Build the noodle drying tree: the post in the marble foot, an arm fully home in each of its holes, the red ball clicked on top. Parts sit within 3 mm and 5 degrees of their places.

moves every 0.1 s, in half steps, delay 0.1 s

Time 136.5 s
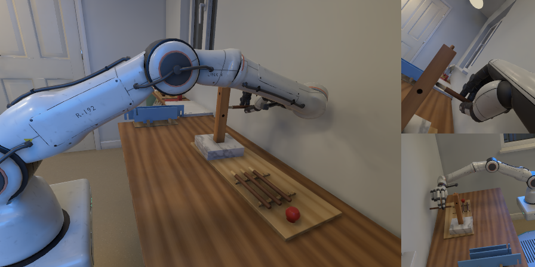C521 R551548458475571566477429567008t521551677i534580678m508581677r486560580l469559572e485507357

R494496497
R492498495
R492498495
hold
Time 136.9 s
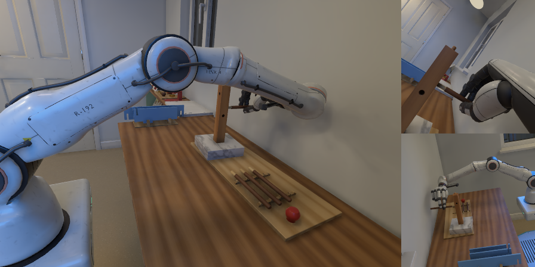C521 R550548457475571566477429567008t521551677i534580678m508581677r486560580l469559572e484505357

hold
hold
R492498497
R488498495
R486496495
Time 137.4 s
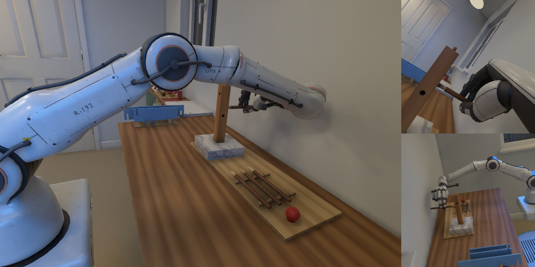C521 R549548457475571566477429567008t521551677i534580678m508581677r486560580l469559572e484504357

R486496495
R486496495
R488498495
R488498495
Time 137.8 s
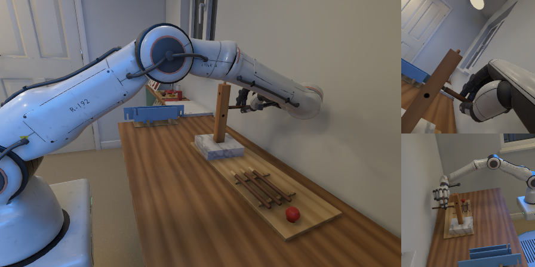C521 R547548456475571566477429567008t521551677i534580678m508581677r486560580l469559572e482501356

R490498495
R492500495500500502500t502511497i498494498m500497499r500501499
R495500493500502504500
hold
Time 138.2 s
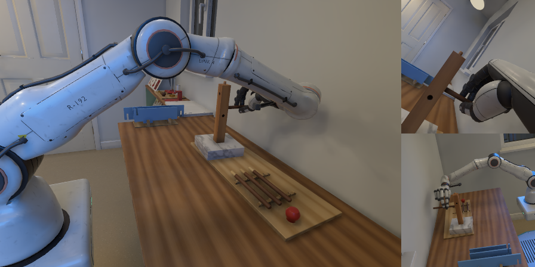C521 R545548455475570566477429567008t521551677i534580678m509581677r486560579l469559572e481499356

R498498498
hold
hold
Rt502508498i499495498m500497499
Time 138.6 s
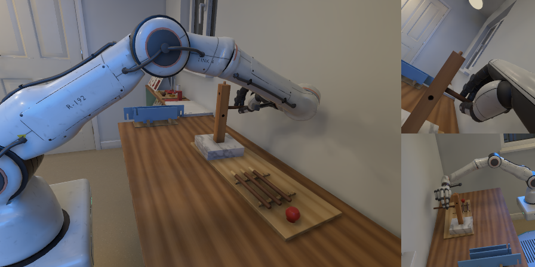C521 R545548455475570567479429567008t521551677i534580678m509581678r486561579l469559572e480499355

R498500498t501503500i500498500m500499500
R498498498t500499500i500501500m500501500
R500494496t500499500i500501500m500501500
R504482484t500498500i500502500m500502500
